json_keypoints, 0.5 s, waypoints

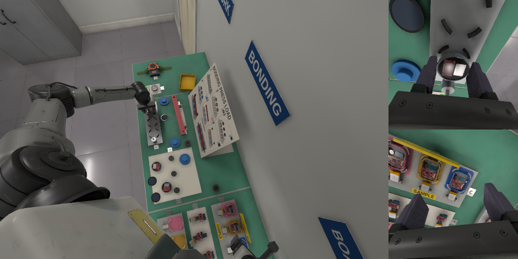R 160 -264 117, 18 -6 -98, -7 -100 5, 94. L 363 529 46, 0 1 -100, -82 57 1, 51. Base. Head 41 69. Camera 202 37 845, 27 24 -93, 65 -76 0
{"right": {"points": [138.9, -256.8, 234.8, 163.8, -207.4, 114.0, 156.1, -321.0, 119.8]}, "left": {"points": [363.3, 527.9, 165.6, 333.8, 549.1, 45.8, 392.0, 508.3, 45.3]}, "base": [0.0, 0.0, 0.000], "head": [0.713, 1.199]}

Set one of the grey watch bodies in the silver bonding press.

{"right": {"points": [138.7, -256.7, 234.8, 163.6, -207.3, 114.0, 155.9, -320.9, 119.8]}, "left": {"points": [363.3, 527.6, 161.3, 336.6, 549.0, 41.5, 390.8, 509.4, 41.1]}}
